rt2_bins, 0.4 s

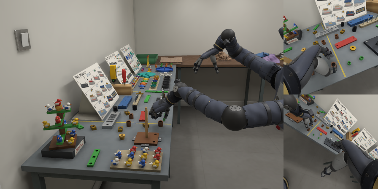R 459 -196 1061, 0 0 -100, 100 0 0, 96, tips 15 -12 123, 21 106 124, 4 106 125, -13 107 122, -28 104 102. L 701 2 859, 1 -37 -93, -100 -4 0, 37, tips 15 -21 125, 23 -73 126, 6 -73 125, -10 -40 66, -22 -39 59. Base. Camera 562 1189 1374, 19 -93 -31, -98 -18 -3

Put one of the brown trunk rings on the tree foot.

0 128 128 128 128 128 128 0 128 128 128 128 128 128 128 128 128 128 128 128 128 128 128 127 128 105 128 128 128 156 128 128 128 128 128 128 128 128 128 128 128 128 128 128 128 128 128 128
